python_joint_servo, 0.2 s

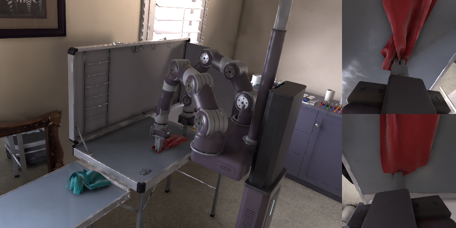R joints 8 39 28 100 -14 12 -94, 411 -248 807, 0 -5 -100, 99 17 -1, 0. L joints -27 45 26 87 0 22 -62, 419 3 803, -1 0 -100, -100 -1 1, 2. Torso joints 713. Base. Camera -389 1166 1580, 51 -78 -37, -81 -58 11
right.servo_j([0.134, 0.689, 0.489, 1.746, -0.243, 0.217, -1.637])
right.gripper.move(0.000)
left.servo_j([-0.477, 0.794, 0.447, 1.527, 0.004, 0.385, -1.088])
left.gripper.move(0.002)
torso.move(0.713)
base.move(0.000, 0.000, 0.000)

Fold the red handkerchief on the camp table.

right.servo_j([0.136, 0.693, 0.491, 1.743, -0.248, 0.213, -1.635])
left.servo_j([-0.477, 0.799, 0.449, 1.524, 0.001, 0.379, -1.085])
left.gripper.move(0.000)
